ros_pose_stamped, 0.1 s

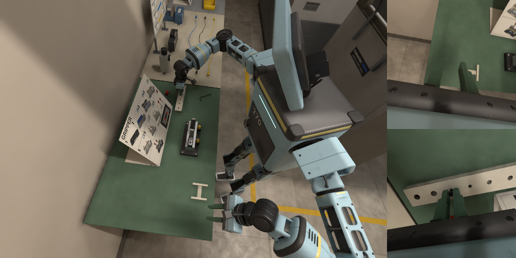R 395 -463 45, 0 0 -100, 31 95 0, 9. L 409 316 236, 62 -25 -74, -36 -93 0, 30. Base. Camera 539 392 984, -15 -51 -85, -98 20 6
right_pose: {position: {x: 0.3948, y: -0.4633, z: 0.0449}, orientation: {x: 0.155, y: 0.988, z: -0.001, w: 0.001}}
right_gripper: {position: 0.0086}
left_pose: {position: {x: 0.4090, y: 0.3160, z: 0.2358}, orientation: {x: 0.917, y: -0.172, z: 0.353, w: 0.068}}
left_gripper: {position: 0.0296}
base: {forward: 0.0000, left: 0.0000, turn_left: 0.000}

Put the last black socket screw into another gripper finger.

right_pose: {position: {x: 0.3937, y: -0.4582, z: 0.0608}, orientation: {x: 0.155, y: 0.988, z: -0.001, w: 0.001}}
right_gripper: {position: 0.0000}
left_pose: {position: {x: 0.4089, y: 0.3161, z: 0.2359}, orientation: {x: 0.917, y: -0.173, z: 0.352, w: 0.068}}
